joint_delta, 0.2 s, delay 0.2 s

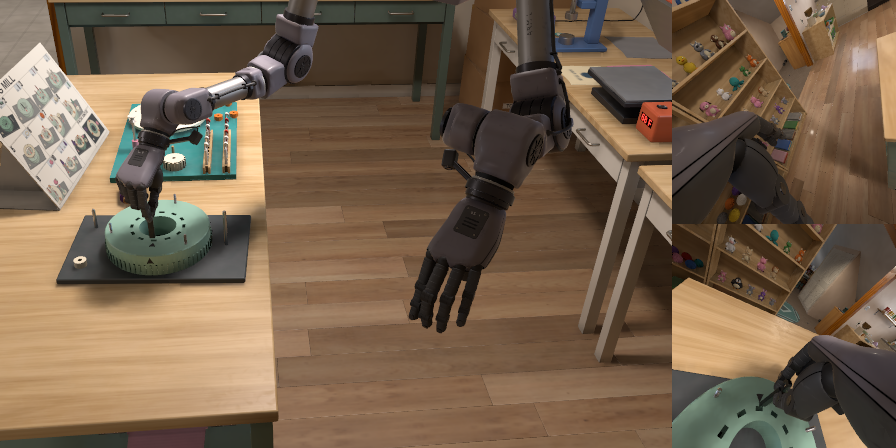R joints 7 8 84 23 -53 -20, 531 -293 132, 6 4 -100, 96 26 7, 0, tips 15 39 124, 21 54 125, 5 45 63, -12 43 56, -28 41 51. L joints 24 25 91 24 -78 0, 592 424 327, 0 0 -100, -100 0 0, 96, tips 15 12 123, 26 -105 124, 5 -106 125, -16 -106 122, -40 -102 103. Torso joints 787. Base. Camera 1310 769 947, -67 -50 -55, -61 79 3

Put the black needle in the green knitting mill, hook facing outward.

R489496503488519507500t503510497i499491496m500499501r500500500l500500500 B500500500
